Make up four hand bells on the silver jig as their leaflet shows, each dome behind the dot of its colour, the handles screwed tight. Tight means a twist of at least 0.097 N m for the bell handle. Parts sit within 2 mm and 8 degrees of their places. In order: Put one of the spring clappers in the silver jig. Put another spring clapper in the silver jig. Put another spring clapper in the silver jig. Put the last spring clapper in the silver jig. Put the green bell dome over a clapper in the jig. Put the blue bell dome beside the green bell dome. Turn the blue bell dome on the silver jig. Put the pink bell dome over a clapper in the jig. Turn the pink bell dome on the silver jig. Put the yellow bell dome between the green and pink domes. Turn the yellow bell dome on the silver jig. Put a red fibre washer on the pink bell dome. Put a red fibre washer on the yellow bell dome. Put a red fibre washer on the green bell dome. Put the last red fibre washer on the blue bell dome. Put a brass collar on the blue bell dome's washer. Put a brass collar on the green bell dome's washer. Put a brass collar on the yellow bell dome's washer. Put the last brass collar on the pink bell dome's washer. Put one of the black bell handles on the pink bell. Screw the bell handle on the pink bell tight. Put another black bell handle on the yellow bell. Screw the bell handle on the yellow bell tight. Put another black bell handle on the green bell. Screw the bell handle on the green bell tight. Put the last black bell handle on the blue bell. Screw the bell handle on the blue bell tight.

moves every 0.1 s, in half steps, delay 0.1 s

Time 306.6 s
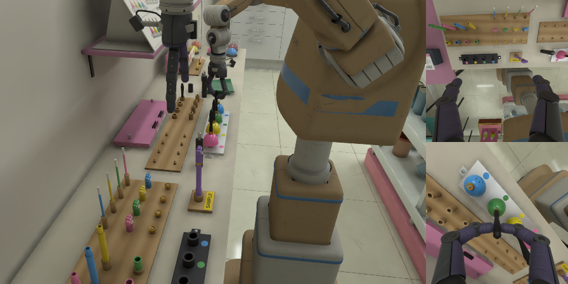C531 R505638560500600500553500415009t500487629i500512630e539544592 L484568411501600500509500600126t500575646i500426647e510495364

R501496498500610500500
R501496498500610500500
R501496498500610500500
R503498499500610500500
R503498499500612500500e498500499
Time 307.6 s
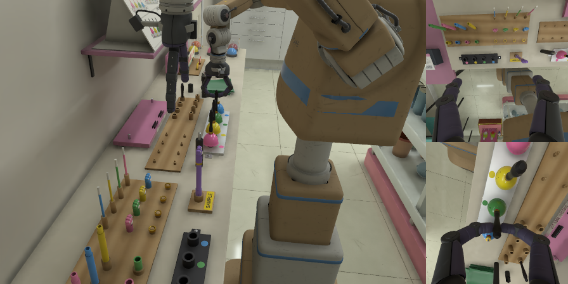C531 R505638560500600500401500485009t500487629i500512630e540547593 L483568411501600500509500600126t500575646i500426647e510495364

R503498499500562500500
R503496497500522500500
hold
hold
Rt500505497i500490495
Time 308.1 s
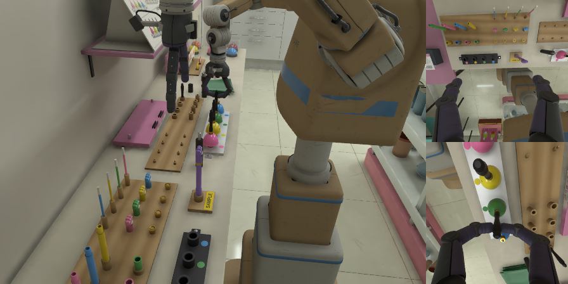C531 R505638560500600500406500534009t500487629i500512630e541548593 L484568411501600500509500600126t500575646i500426647e510495364

Rt500502499i500496498
R503494499502500501500t500499500i500501500
R503494499502492501500t500497500i500503500
R502496496500454500500t500496500i500504500e493492497
R502498496500412500500
R503496499500394500500
